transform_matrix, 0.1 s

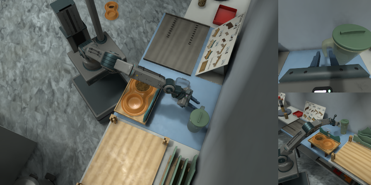R 792 324 146, 71 43 -56, 52 -85 0, 30. Base. Camera 1022 -195 1502, -34 20 -92, 57 82 -4
matrix: 0.473 0.523 0.709 0.792 0.295 -0.852 0.432 0.324 0.830 0.004 -0.557 0.146; gripper: 0.030
base: 0.000 0.000 0.000

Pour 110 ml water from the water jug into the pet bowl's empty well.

matrix: 0.471 0.525 0.709 0.805 0.288 -0.851 0.439 0.333 0.834 -0.003 -0.552 0.134
